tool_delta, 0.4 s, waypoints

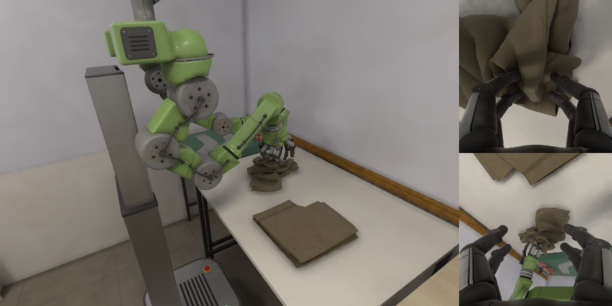R 170 443 865, 19 91 36, -98 18 4, 89, tips 18 -53 147, 18 52 146, -18 52 146, -18 -52 146. L 233 622 1147, 0 100 0, 66 0 75, 47, tips 18 31 147, 18 -32 147, -18 -32 146, -18 31 146. Base. Camera 684, -3 44 90, 100 6 0

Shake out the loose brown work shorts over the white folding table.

R500500500500500500501t500500500i500500500m500500500r500500500 L499501505500500500498t500497500i500502500m500502500r500498500 B500500500
